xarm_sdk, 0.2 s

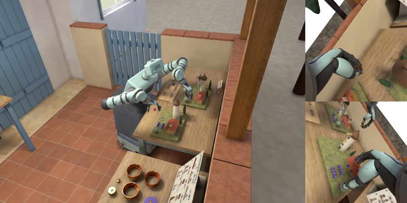R 472 -334 202, 0 0 -100, 71 71 0, 69, tips 13 -2 105, 20 80 105, 5 80 105. L 620 -56 216, 6 0 -100, -100 -1 -6, 4, tips 13 -31 104, 20 -49 105, 4 -48 105. Base. Camera 1211 -1339 1231, -47 64 -60, 82 57 -4
right.set_servo_cartesian([471.8, -333.6, 202.0, 180.0, -0.2, 135.0])
right.set_gripper_position(728)
right.move_thumb(12.8, -1.9, 104.8)
right.move_index(20.1, 79.8, 105.5)
right.move_middle(4.9, 79.6, 105.3)
left.set_servo_cartesian([620.0, -56.4, 216.3, -176.4, 0.0, -89.5])
left.set_gripper_position(46)
left.move_thumb(12.6, -31.5, 103.8)
left.move_index(19.5, -48.6, 105.5)
left.move_middle(4.2, -48.2, 105.0)
base.move(0.0, 0.0, 0.0)

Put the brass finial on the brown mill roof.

right.set_servo_cartesian([471.9, -333.7, 201.9, 179.9, -0.2, 135.0])
right.set_gripper_position(723)
right.move_thumb(12.8, -1.9, 104.9)
right.move_index(20.0, 80.0, 105.4)
right.move_middle(4.9, 79.8, 105.3)
left.set_servo_cartesian([591.3, -92.8, 236.7, -175.9, 0.0, -98.0])
left.set_gripper_position(0)
left.move_thumb(12.6, -44.5, 98.8)
left.move_index(18.0, -40.2, 102.5)
left.move_middle(4.4, -41.6, 101.9)
